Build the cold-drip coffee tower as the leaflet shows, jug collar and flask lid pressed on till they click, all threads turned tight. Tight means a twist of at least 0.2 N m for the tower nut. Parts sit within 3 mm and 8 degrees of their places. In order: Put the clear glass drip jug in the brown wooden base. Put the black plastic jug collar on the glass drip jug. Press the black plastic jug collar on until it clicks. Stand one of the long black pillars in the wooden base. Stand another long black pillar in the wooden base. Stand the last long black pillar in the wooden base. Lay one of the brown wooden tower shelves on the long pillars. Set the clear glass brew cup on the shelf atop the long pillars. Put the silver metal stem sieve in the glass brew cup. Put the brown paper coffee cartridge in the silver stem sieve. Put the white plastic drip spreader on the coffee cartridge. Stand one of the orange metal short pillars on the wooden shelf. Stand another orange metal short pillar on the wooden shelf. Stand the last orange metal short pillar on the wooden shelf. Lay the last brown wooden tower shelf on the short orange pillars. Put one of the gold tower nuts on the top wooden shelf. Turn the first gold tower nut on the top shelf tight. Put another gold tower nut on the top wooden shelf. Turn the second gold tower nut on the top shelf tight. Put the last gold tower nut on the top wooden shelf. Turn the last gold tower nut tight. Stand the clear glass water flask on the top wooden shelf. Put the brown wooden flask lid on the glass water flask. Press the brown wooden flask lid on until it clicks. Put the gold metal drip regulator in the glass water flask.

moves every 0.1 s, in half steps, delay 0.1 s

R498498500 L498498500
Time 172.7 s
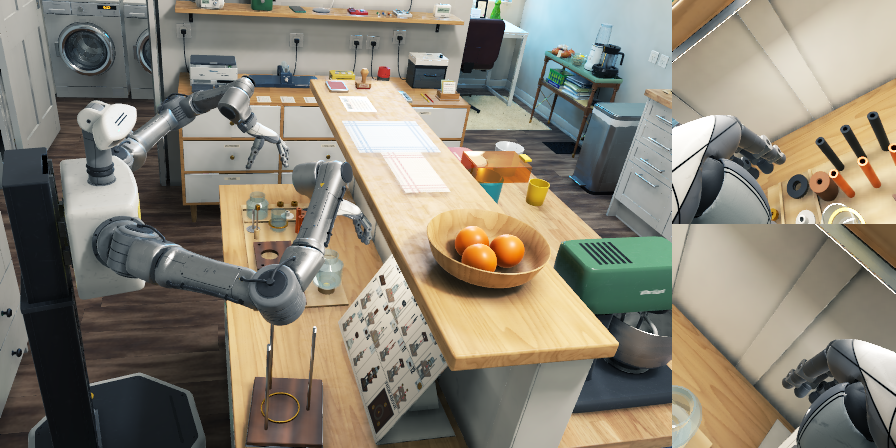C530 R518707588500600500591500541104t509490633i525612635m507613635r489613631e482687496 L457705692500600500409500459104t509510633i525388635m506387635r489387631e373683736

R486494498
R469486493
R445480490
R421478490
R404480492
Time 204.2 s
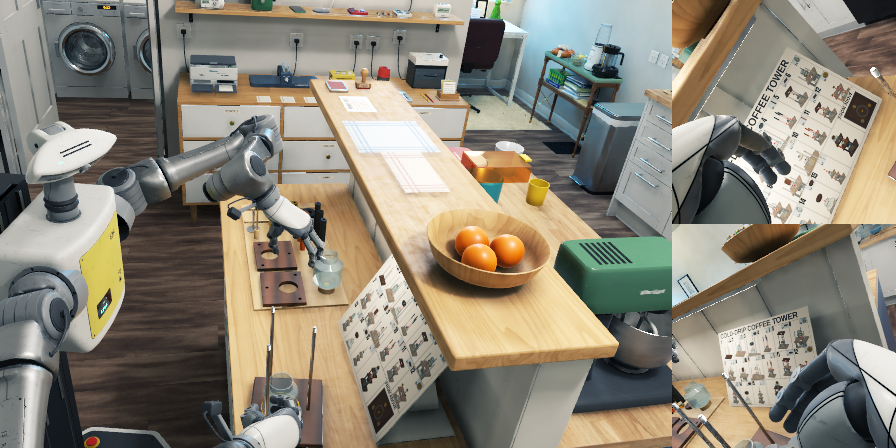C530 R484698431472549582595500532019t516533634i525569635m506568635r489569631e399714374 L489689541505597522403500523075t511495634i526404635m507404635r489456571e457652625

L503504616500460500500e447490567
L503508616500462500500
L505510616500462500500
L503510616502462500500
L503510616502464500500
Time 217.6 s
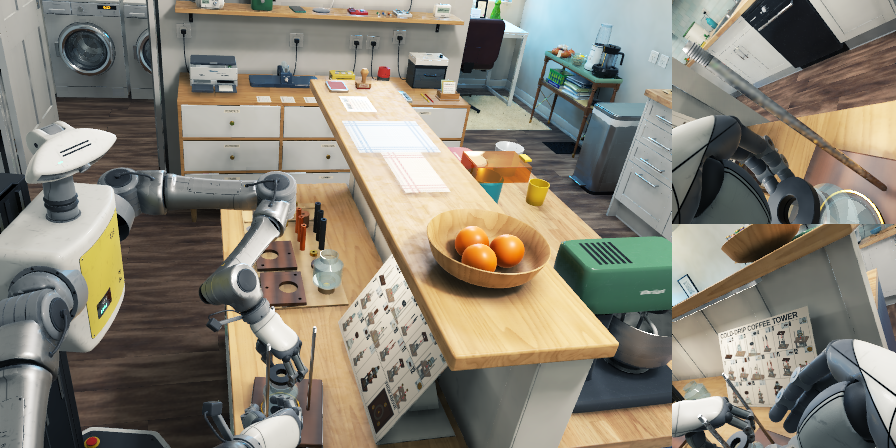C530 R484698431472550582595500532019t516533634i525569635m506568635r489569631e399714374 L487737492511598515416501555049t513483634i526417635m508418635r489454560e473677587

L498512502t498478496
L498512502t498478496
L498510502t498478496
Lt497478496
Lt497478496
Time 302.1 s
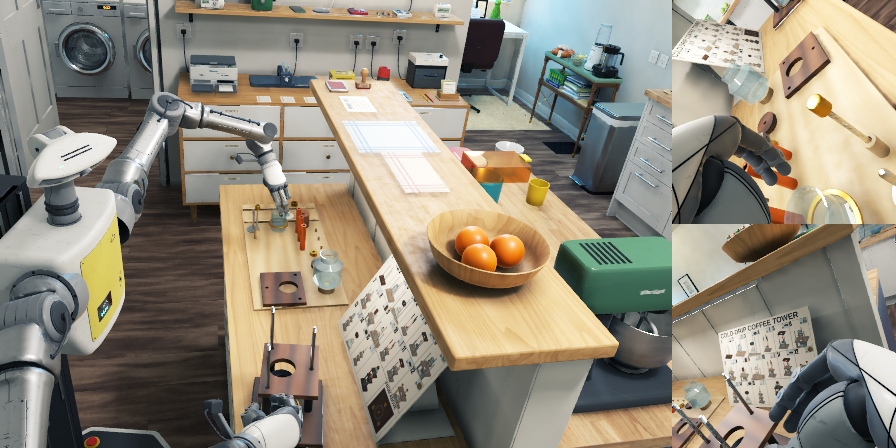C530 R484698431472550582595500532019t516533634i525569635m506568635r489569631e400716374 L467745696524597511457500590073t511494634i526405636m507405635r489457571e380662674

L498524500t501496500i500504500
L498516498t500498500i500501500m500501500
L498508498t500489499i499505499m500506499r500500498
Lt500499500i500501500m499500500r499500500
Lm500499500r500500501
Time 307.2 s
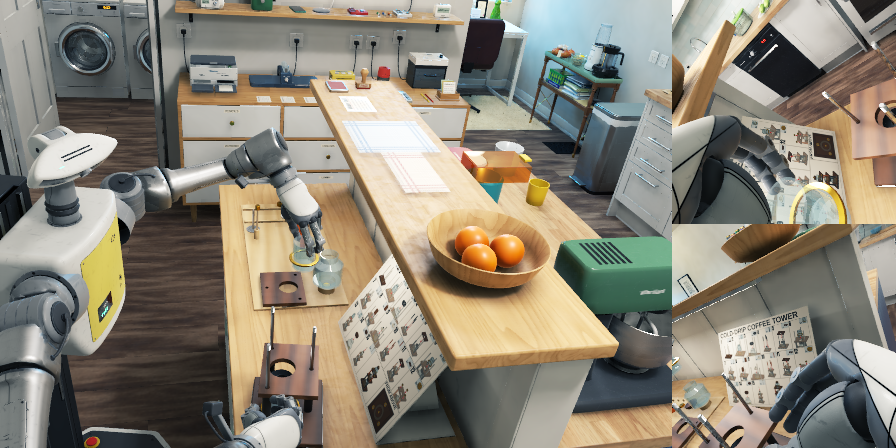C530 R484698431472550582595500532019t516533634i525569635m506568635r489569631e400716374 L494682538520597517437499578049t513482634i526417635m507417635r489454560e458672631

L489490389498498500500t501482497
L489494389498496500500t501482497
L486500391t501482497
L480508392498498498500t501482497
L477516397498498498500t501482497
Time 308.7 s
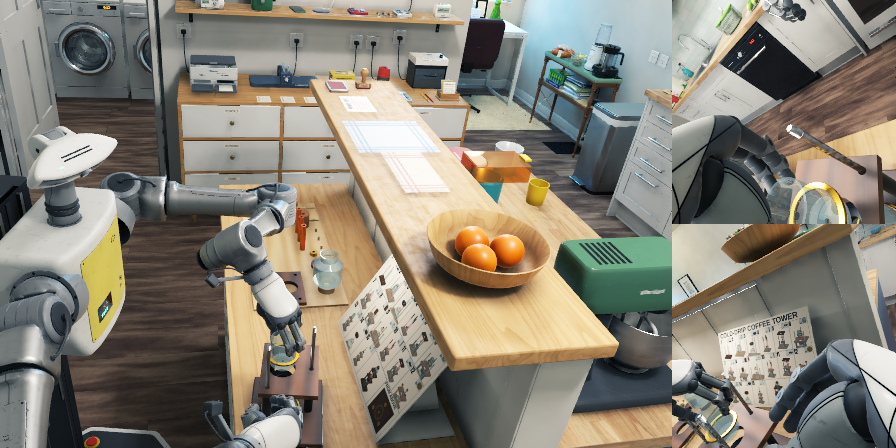C530 R484698431472550582595500532019t516533634i525569635m506568635r489569631e400716374 L488713491519597518433499574049t513482634i526417635m507417635r489454560e473684587

Lt501482497
Lt501482497
Lt501482497
Lt501482497
L499498504t501482497
L499496506t501482497
Lt501482497
Lt501482497
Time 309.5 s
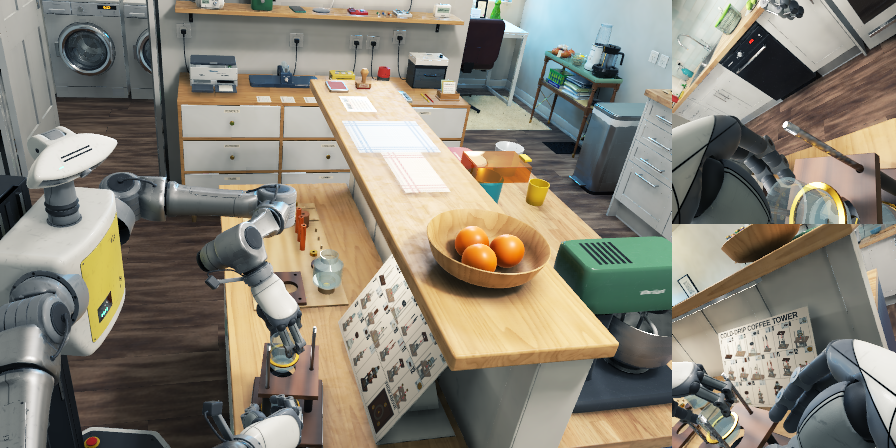C530 R484698431472550582595500532019t516533634i525569635m506568635r489569631e400716374 L488713491519597517433499574049t513482634i526417635m507417635r489454560e473685588

Lt501482497
Lt501482497
L497502504t501482497
L497506504t501482497
L497508504498500500500t501482497
L498510502t500482497
L500512502t500482497
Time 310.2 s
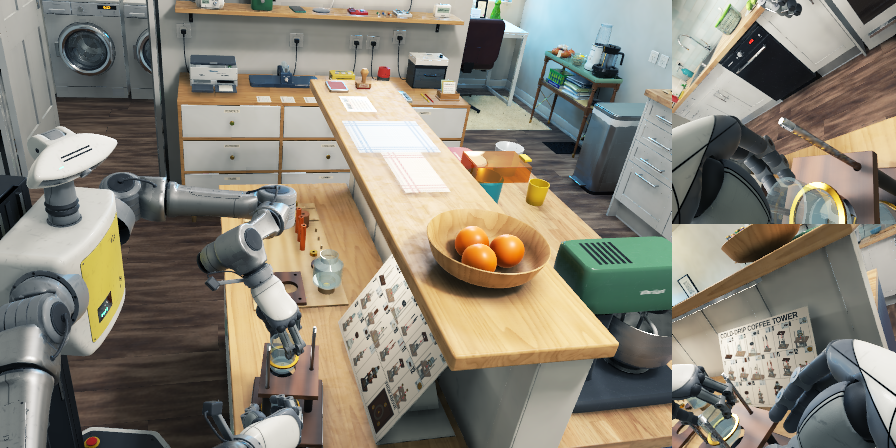C530 R484698431472550582595500532019t516533634i525569635m506568635r489569631e400716374 L487715492519597517433500574049t513482634i526417635m507417635r489454560e473686588

L500514502t500482497
L498510502t500482497
Lt500482497
Lt500482497
L497498504t500482497
Lt500482497
Lt500482497
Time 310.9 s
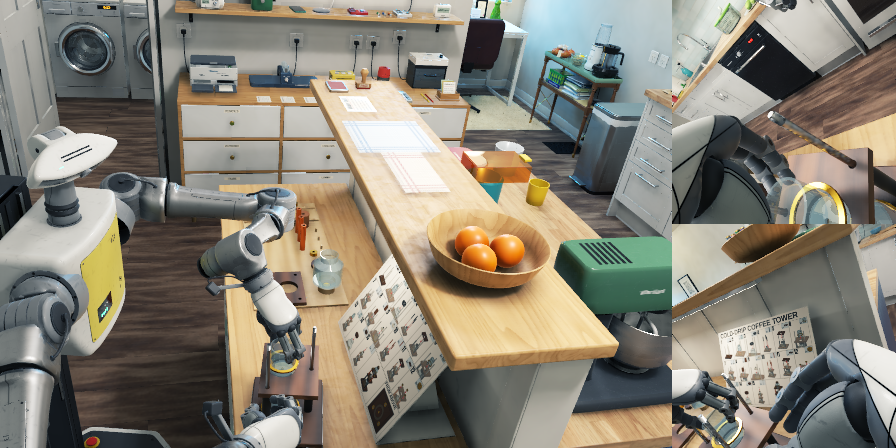C530 R484698431472550582595500532019t516533634i525569635m506568635r489569631e400716374 L488718492519597517433500574049t513482634i526417635m507417635r489454560e473688589

L498500502t500482497
L498508502t500482497
L498516502t500482497
L498518502t500482497
L496516501t500482497
Lt500482497
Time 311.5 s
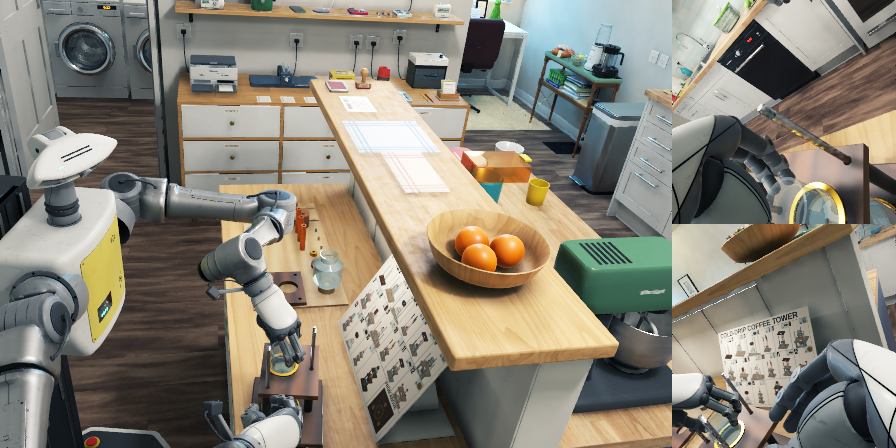C530 R484698431472550582595500532019t516533634i525569635m506568635r489569631e400716374 L488721492519597517433500574049t513482634i526417635m507417635r489454560e472690589

Lt500482497
L498500502t500482497
Lt500482497
Lt500487498i499507499m500506499
L498498502t500495500i500502500m500502500
Lt500501500i500499500m500499500
hold
L497496504i500499500m500499500
Lt500501500i500499500m500499500
Lt500503500i500497500m500497500
L500496502t499507500i500493500m500494500r500501503
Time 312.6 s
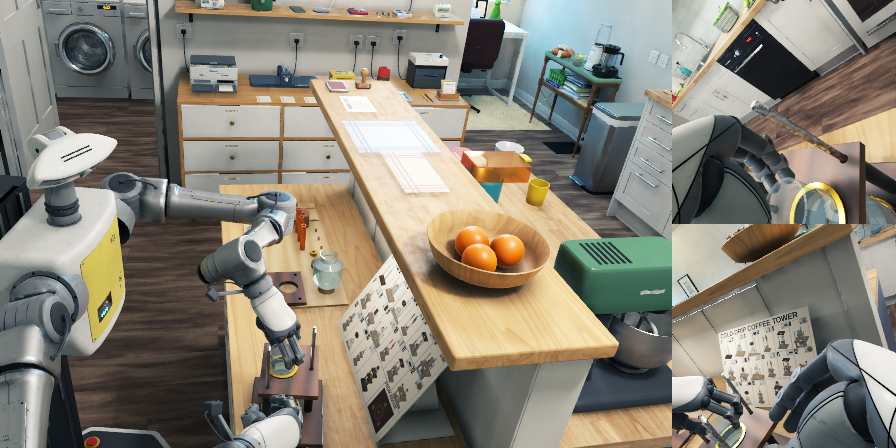C530 R484698431472550582595500532019t516533634i525569635m506568635r489569631e400716374 L487722492519597517433500574053t513484634i526415635m507415635r489454560e472691589

L500492502t499505500i500494500r500501506
L498478502t500502500i499497500m500497500r500501506
L498460502r500501506e503466494
L498440502r500501505e503454494
L498424502r500501504
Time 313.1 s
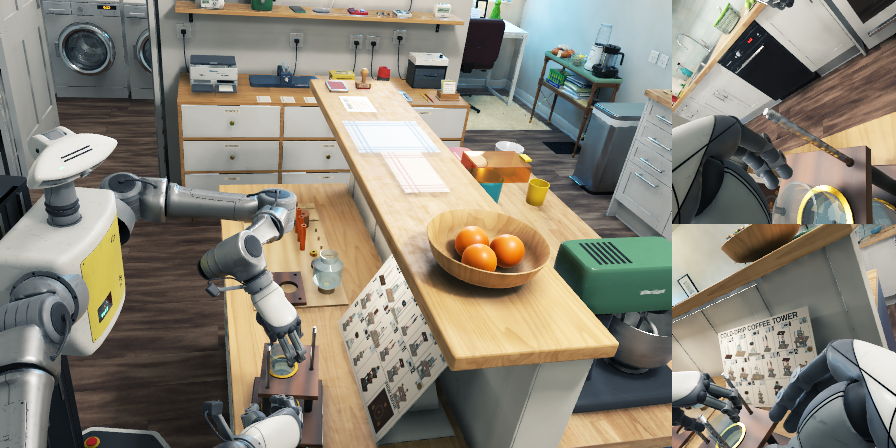C530 R484698431472550582595500532019t516533634i525569635m506568635r489569631e400716374 L488718491519597517433500574064t512489634i526409635m507409635r489455567e473687589

L497418504
L497422504r500501501
L498438502
L498458502r500500501
L498480502
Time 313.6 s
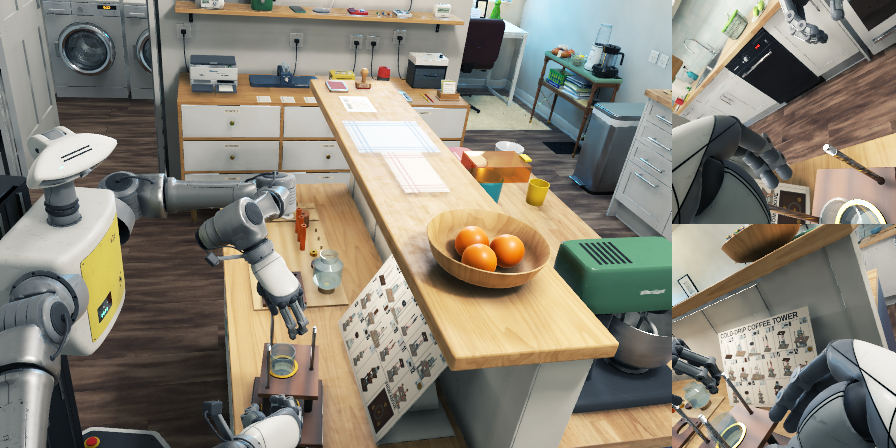C530 R484698431472550582595500532019t516533634i525569635m506568635r489569631e400716374 L487699492519597517433500574063t512489634i525409635m507409635r489457571e472675587

L498492502
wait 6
Lt500501500i500499500m500501500
Lt499505500i498493501m499512497
Lt498512501i495486501m498535478
Lt497518500i493484500m499540458
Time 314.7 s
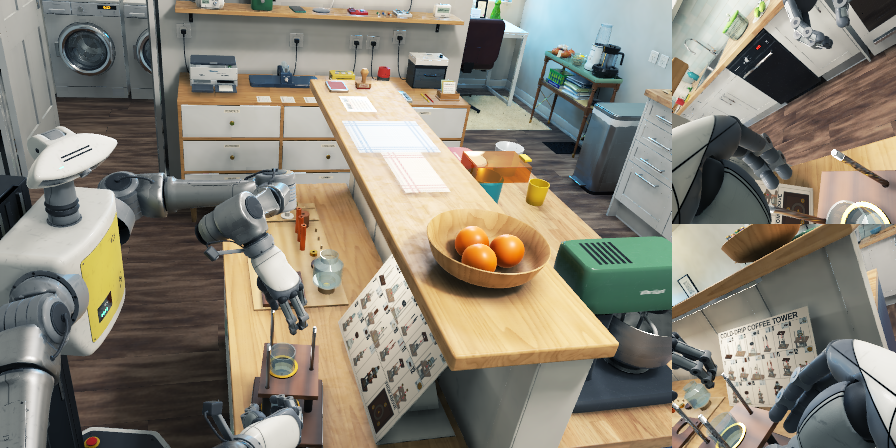C530 R484698431472550582595500532019t516533634i525569635m506568635r489569631e400716374 L488697491519597517433500574064t512490634i525408636m507412635r489456572e472673587

Lt497516499i493486498m501528453
Lm501510468
Lm501501488
Lm500501495
hold
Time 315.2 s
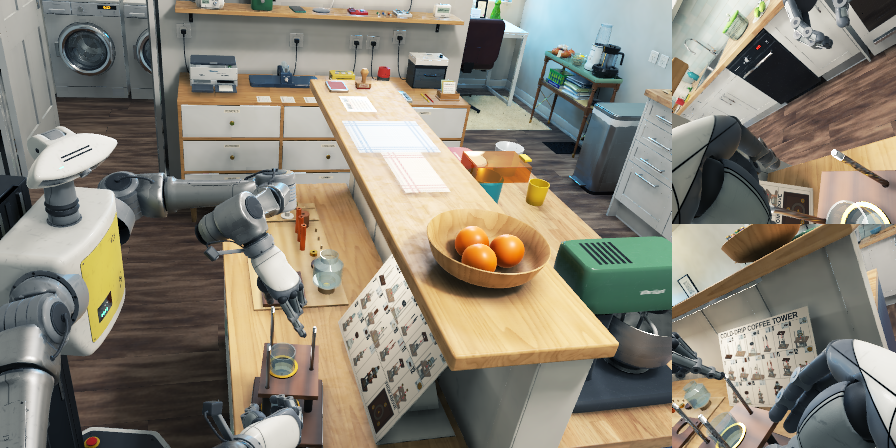C530 R484698431472550582595500532019t516533634i525569635m506568635r489569631e400716374 L488697491519597517433500574073t509509633i517388635m506452582r489456572e472673587

L500496514t501495501i500503501
L507494533t502491501i500507501
L513492561500498502500t502489501i500510501
L513492589498496502500t502489500i500511500
L508496606498496502500t502490500i500510500
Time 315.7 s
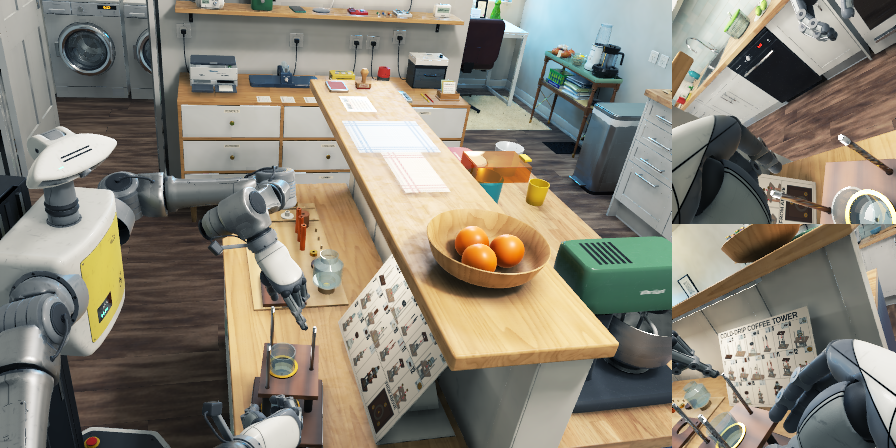C530 R484698431472549582595500532019t516533634i525569635m506568635r489569631e400716374 L489696498518597517433500574061t510501634i517396636m506453580r489456572e472674593

L503498612500496502500t502490500i500510500
L499500611500494502500t502490500i500510500
L497500613499494504500t502490500i500511500
L495502615499494504500t502491500i500511500
L493504614499494504500t502491500i500511500
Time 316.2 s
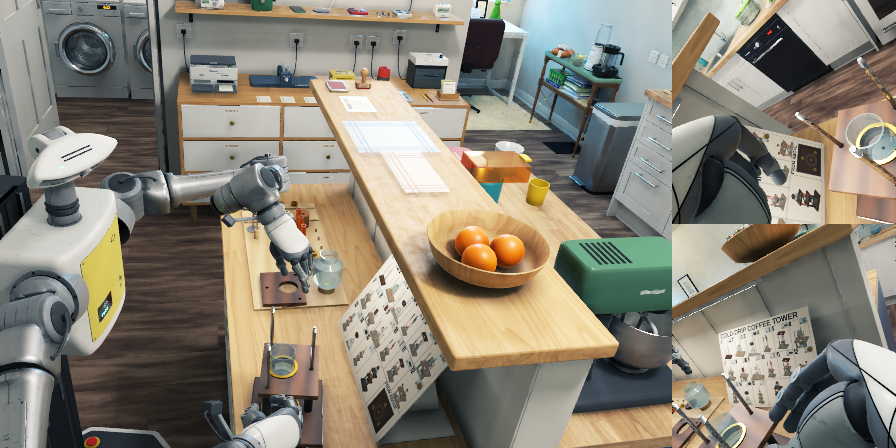C530 R484698431472550582595500532019t516533634i525569635m506568635r489569631e400716374 L490696526516597515430501571037t513486634i517412636m506453580r489456572e464678620

L491504614497494504500t501492500i499511500
L489504614497494504500t501493500i499506500
L487506613499494504500t501493500i500506500
L485506611499492504500t500498500i501507499r500500499
L485506611497492504500t500501500i500503500r500501500
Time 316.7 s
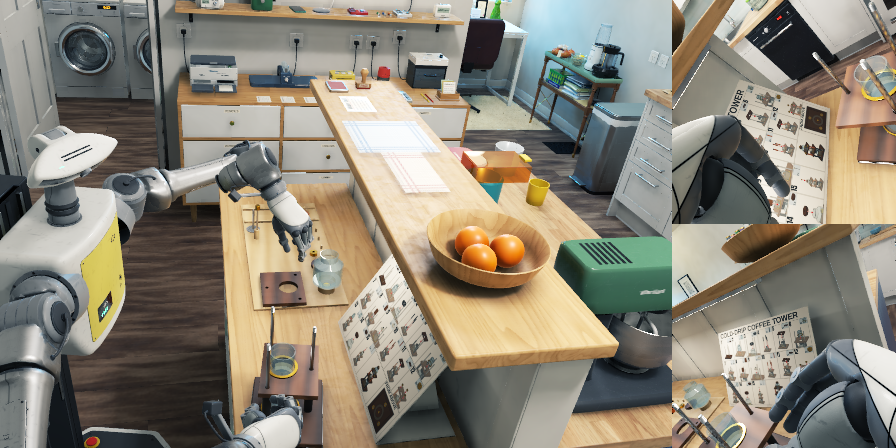C530 R484698431472550582595500532019t516533634i525569635m506568635r489569631e400716374 L488697556513598514426500568019t515474634i516425636m506454580r489456572e446681647

L483506613497492504500t500499500
L481508612497492504500t500496499i500503499
L481508610495492503500t501489498i501510497m500499498r500499498e377470564
L479510610495492503500t500498500i499500500m500499500r500499500
L477510612497492504500i499496501m500500501
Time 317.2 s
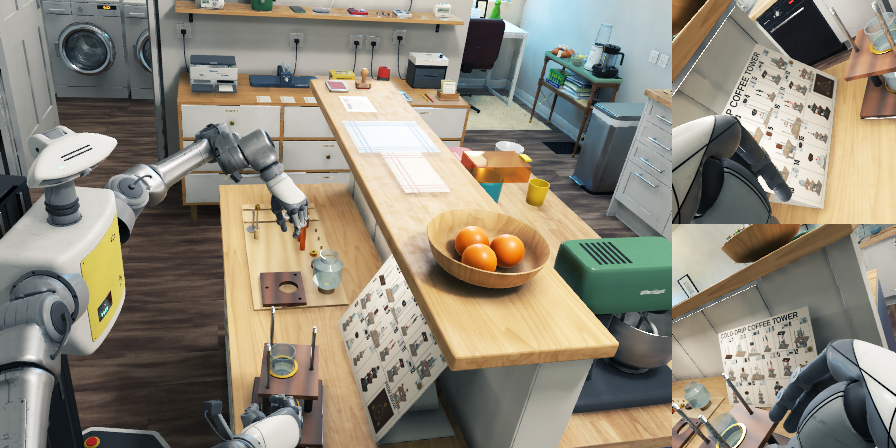C530 R484698431472550582595500532019t516533634i525569635m506568635r489569631e400716374 L483700585510599511422501562011t515469633i517432635m507453579r489457571e416677668

L477510612497490506500r500500501
L475512610495490505500
L474512607495492503500
L472512607498492502500e393372455
L472510607498492502500
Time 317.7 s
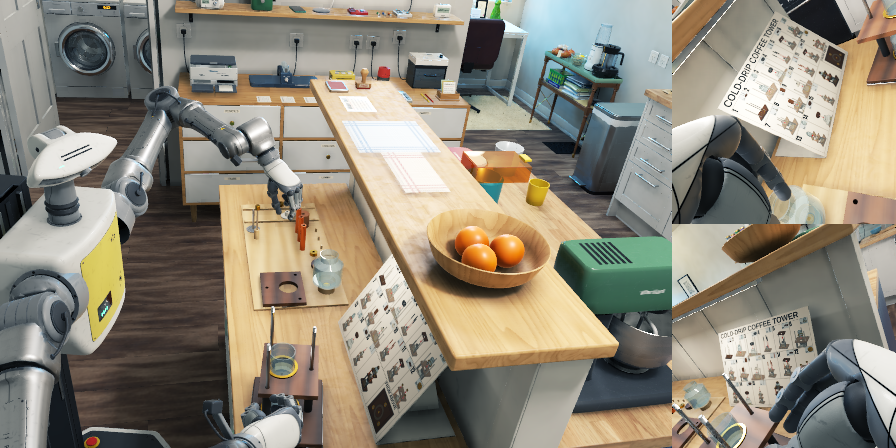C530 R484698432472550582595500532019t516533634i525569635m506568635r489569631e400716374 L477703613505600508417500556013t515470634i516429636m507453580r489456571e379652671

L471512609496492501500
L469516611496492501500
L467516610497492504500
L465518608499492504500
L464520604499494504500
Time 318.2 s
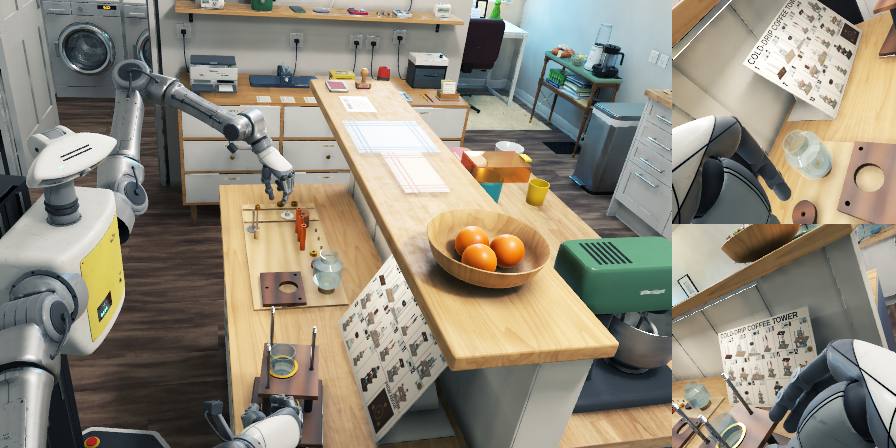C530 R484698431472550582595500532019t516533634i525569635m506568635r489569631e400716374 L470707642504600504414501550013t515470634i516429636m507453580r489456571e362636662

L462522603497494504500
L460522601
L460526601500496502500
L457530599499494504500
L455536594
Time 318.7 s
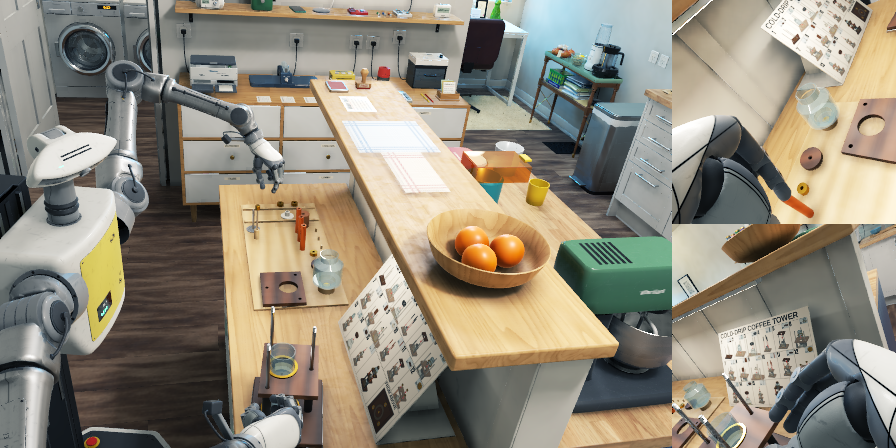C530 R484698431472550582595500532019t516533634i525569635m506568635r489569631e400716374 L460713669502600502411501546013t515470634i516429636m507453580r489456571e357638662

L452540592500496502500
L453548580498496502500
L456554560498496502500
L468564538
L483572518502498502500
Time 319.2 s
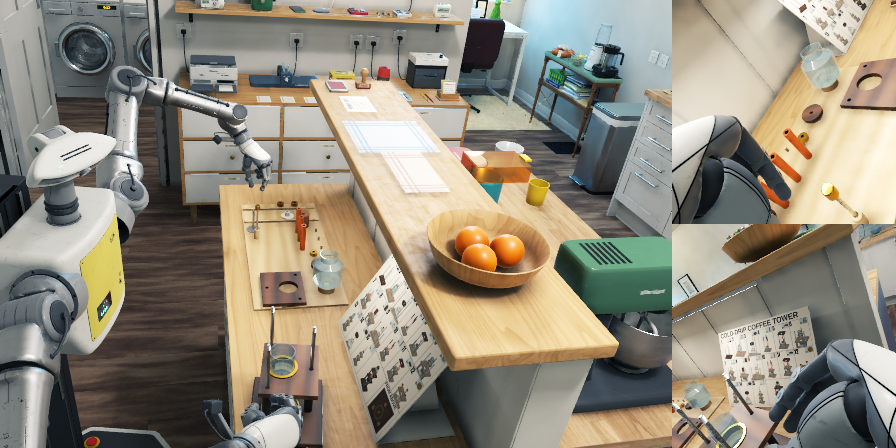C530 R484698431472550582595500532019t516533634i525569635m506568635r489569631e400716374 L448725690501600499409501542013t515470634i516429636m507453580r489456571e357642664

L493570503
L496558497
L496536499
L498514500
hold
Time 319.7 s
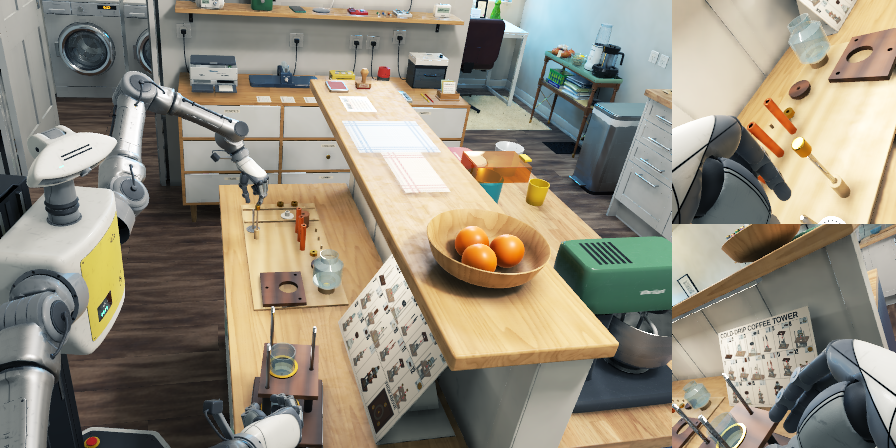C530 R484698432472550582595500532019t516533634i525569635m506568635r489569631e400716374 L446741693500600500409500541013t515470634i516429636m507453580r489456571e362646667

L498498498
hold
L498506500t500496500i500504500
L500518498t500498500i500503500
L500524498t501492498i501508498m500500498r500500498
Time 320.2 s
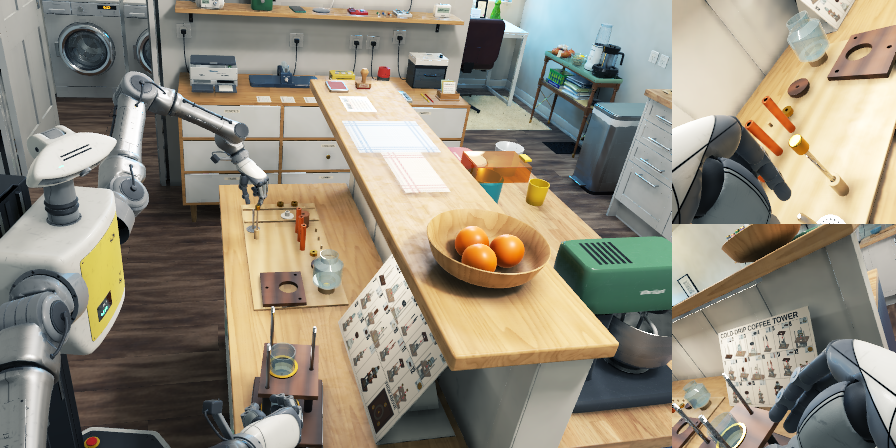C530 R484698431472550582595500532019t516533634i525569635m506568635r489569631e400716374 L446742693500600500409500541012t515470634i516429636m507453580r489456571e362646667

L500524498t500498500i500502500m500499500r500501500
L498518498i500503500
L498512498500500498500t500495499i501506499m500500499r500500499
Lt500500501i500499500m500500501r500499500
L498500500i500498500
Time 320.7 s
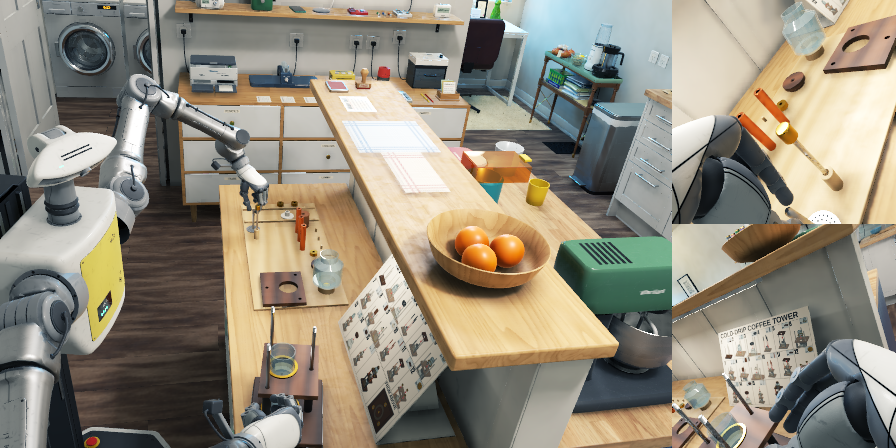C530 R484698431472550582595500532019t516533634i525569635m506568635r489569631e400716374 L446748692500600500409500541004t516465634i517436635m507452580r489457571e364648669

Li499496501m500500501r500500501
Lt500501500
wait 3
L498498498
hold
hold
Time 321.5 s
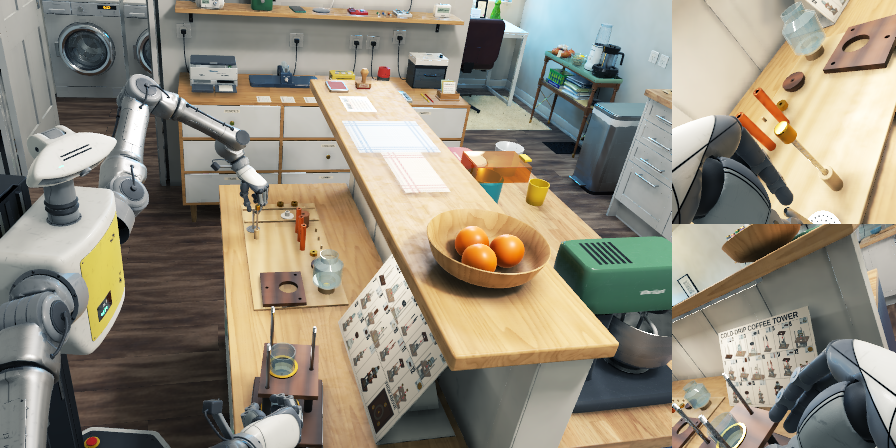C530 R484698431472550582595500532019t516533634i525569635m506568635r489569631e400716374 L446748692500600500409500541006t516465634i517434635m507453580r489456571e364648669

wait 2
Le496506501
Le491514505
hold
Le489514504
Le485518504
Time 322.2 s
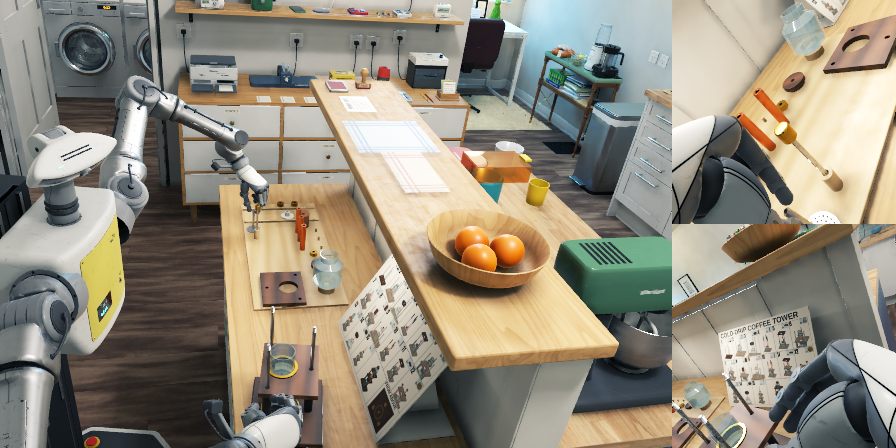C530 R484698431472550582595500532019t516533634i525569635m506568635r489569631e400716374 L446748692500600500409500541006t516465634i517434635m507453580r489456571e363650669

Lt500499500i500501500e487518504
Lt501495500i501504500
L498500500500500500500i501505500
Lt501495500i501505500
Lt501496500i500505500
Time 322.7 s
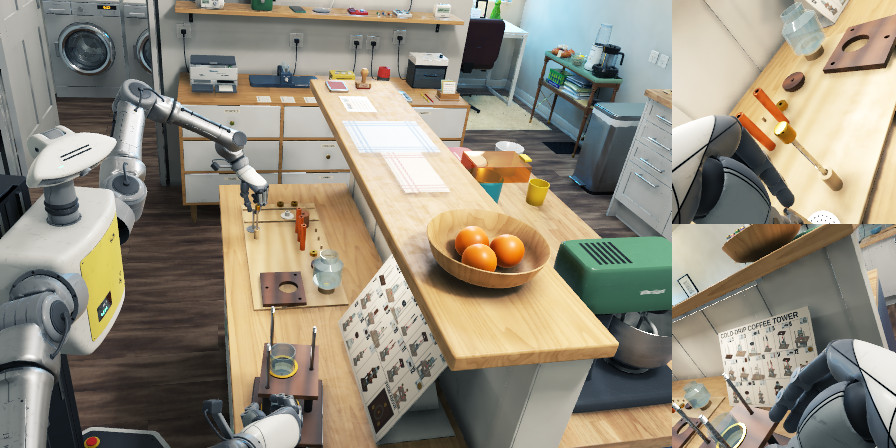C530 R484698431472550582595500532019t516533634i525569635m506568635r489569631e400716374 L446748692500600500409500541001t516462634i517437636m507453580r489456571e360653670

Lt500499500i500505500
Lt500497499i500504499m500500499
Lt500492497i501507497m500500497r500500497
Lt501490497m500500496
L498480500t501489497i502509497r500500497
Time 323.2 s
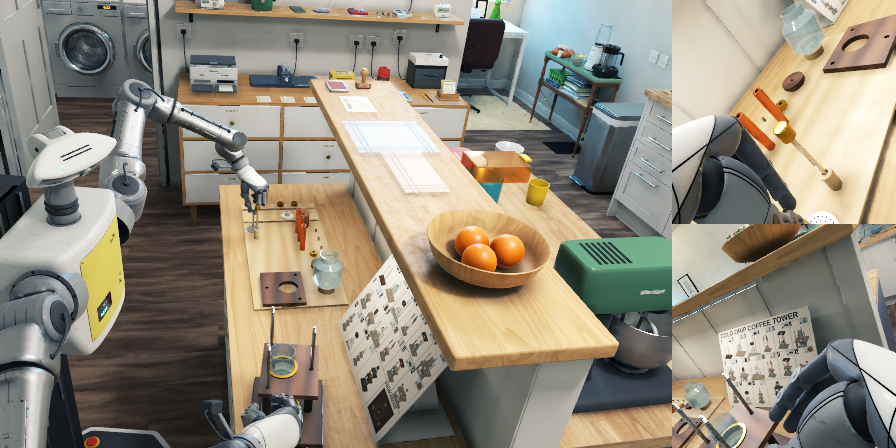C530 R484698431472550582595500532019t516533634i525569635m506568635r489569631e400716374 L446748692500600500409500541000t517460634i517441636m507453579r489456571e360653670

L498456500t501490497m500500497r500500497
L498426500t501491498i502510497m500500497r500500497
L498404500t500491497i501511496m500500497r500500497
L498392498t500490497m500500497r500499497
L498388498t501489496i502512495m500500497r500499497
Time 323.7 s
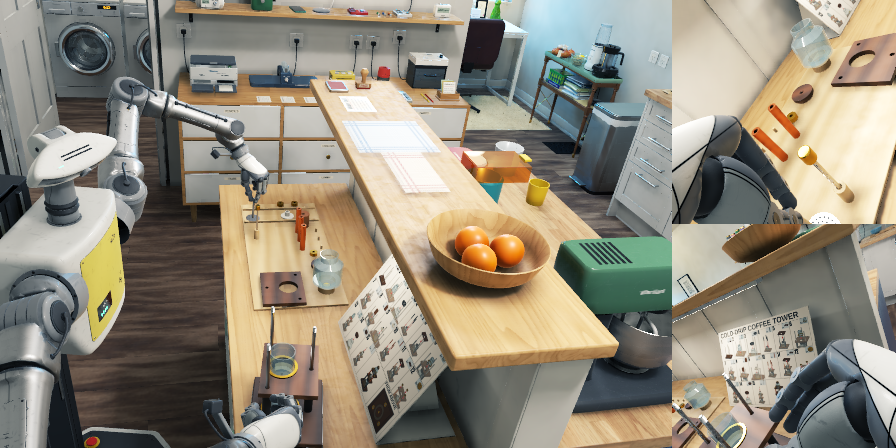C530 R484698432472550582595500532019t516533634i525569635m506568635r489569631e400716374 L446735692500600500409500541000t517459634i518441636m507453574r489456565e354650667

L498388500t501488496m500500497r500499497
L498390500t501488496m500500497
L502404490t501491497i501508497m500500497r500499498
L503418478t501491497m500499498e492502499
L507432453t500501501i499498502m500501511r500502510
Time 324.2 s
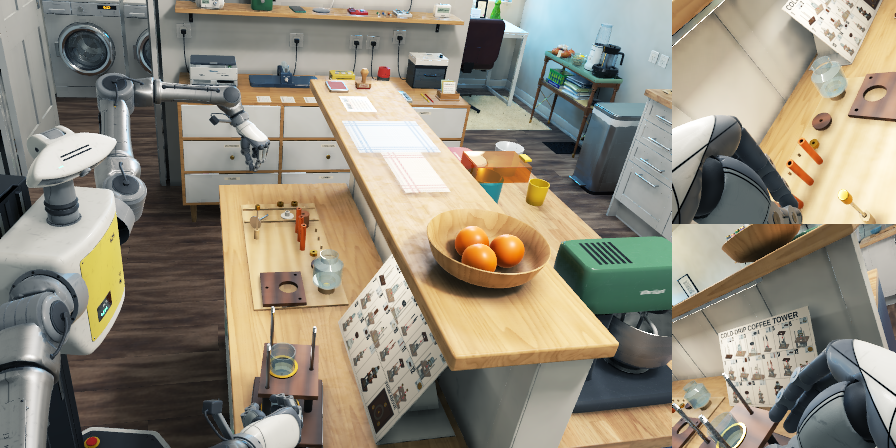C530 R484698431472550582595500532019t516533634i525569635m506568635r489569631e400716374 L446706691500600501409500541000t518456634i519445634m507452569r489455561e348647664

L513438427t500498501i499500501
L516448407t500500501r500501509
L517454399498502500500t501494498i501506498m500499502r500499502
L517462401t501491497i502509497m500500497r500500497
L512478437t501494498i501505498r500500497
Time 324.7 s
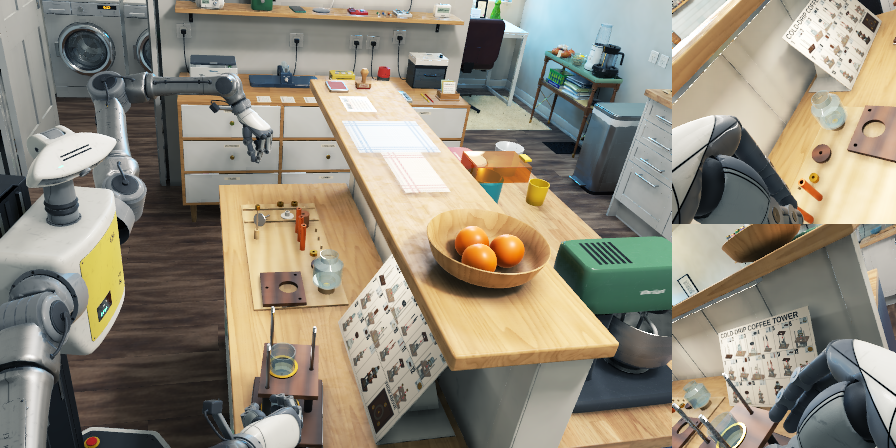C530 R484698431472550582595500532019t516533634i525569635m506568635r489569631e400716374 L450691672500600501409500542000t517457635i518443636m507453580r489457571e345646663

L504494476m500500496r500500497
Lm500500497r500500497
Lt501496499i501504499m500500497r500499497
L498498502m500499498
hold
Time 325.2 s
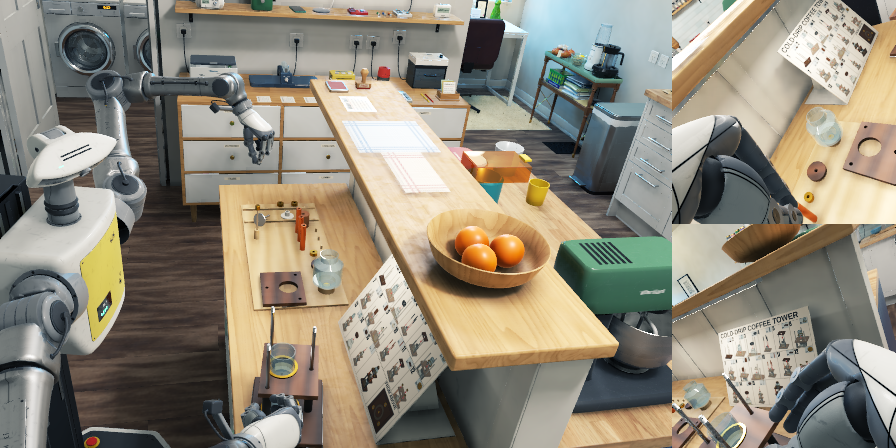C530 R484698431472550582595500532019t516533634i525569635m506568635r489569631e400716374 L452689664500600500409500542000t517456634i518443635m507453575r489456566e345645662

L498504502t501497499i500504499
L498520514t500501499i499499500m500500502r500500502
L499538530498500502500t499508499i499492500m500501505r500501505
L501558545496498501500t498511500i498488500m500500506r500501506
L504574555496498501500m500500505
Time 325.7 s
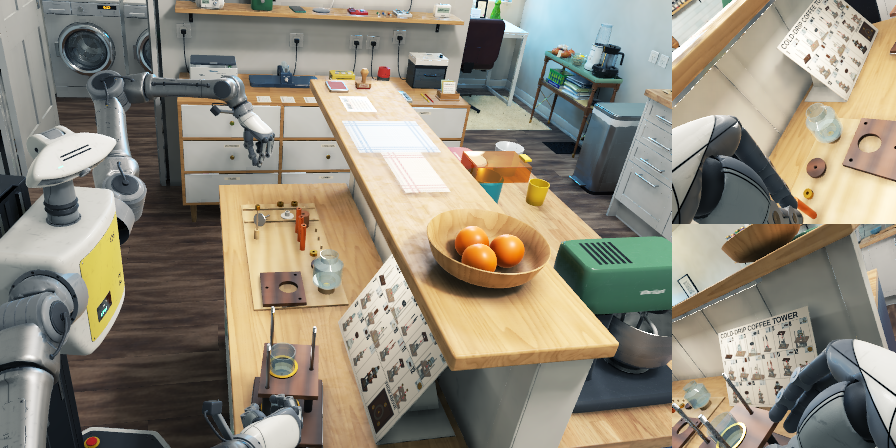C530 R484698431472550582595500532019t516533634i525569635m506568635r489569631e400716374 L452691666500600500409500542000t517457634i518443636m507452575r489456566e346646663

L503580561495498503500
L503582563493498503500
L503584561493498503500
L505582561493498503500
L505582561493498503500
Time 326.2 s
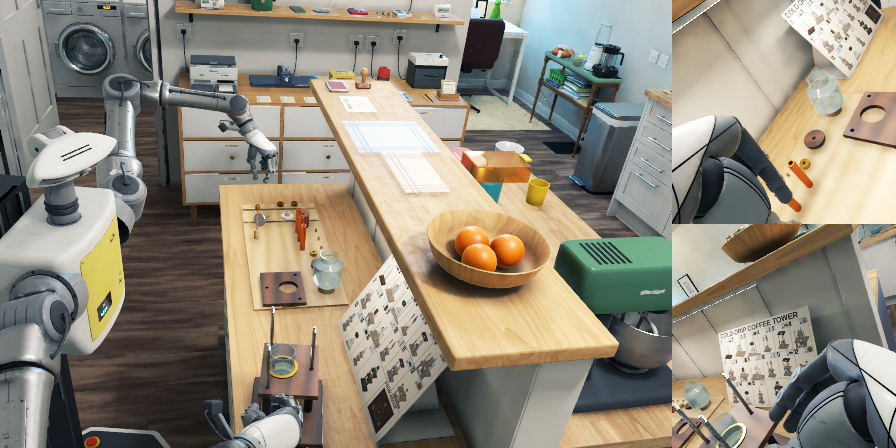C530 R484698431472550582595500532019t516533634i525569635m506568635r489569631e400716374 L454714682497600493409500540009t516468634i516432636m507453581r489457571e354649667

L503582563491498503500
L503582563493496505500
L503582561493496505500t500499500
L503584561493498503500
L501574557496498501500
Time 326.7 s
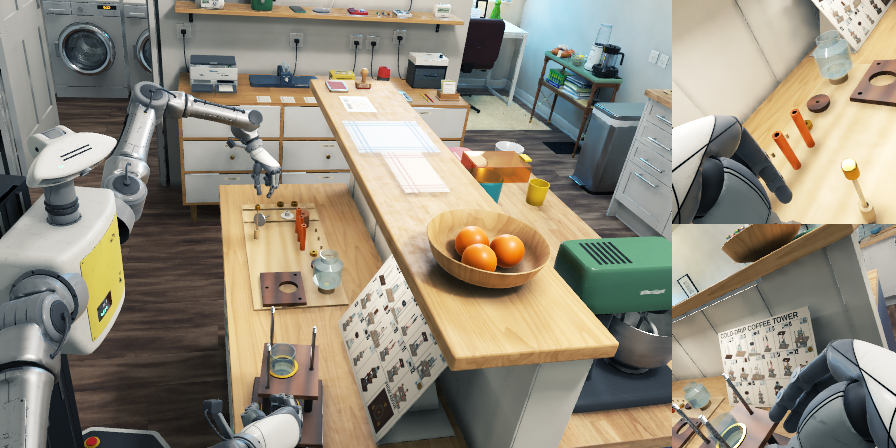C530 R484698431472550582595500532019t516533634i525569635m506568635r489569631e400716374 L455736699494599484408500538009t516468634i516432636m507453581r489457571e371655672

L502552539
L501530522
L500520514500500502500e519528505
L500518514
L497524518
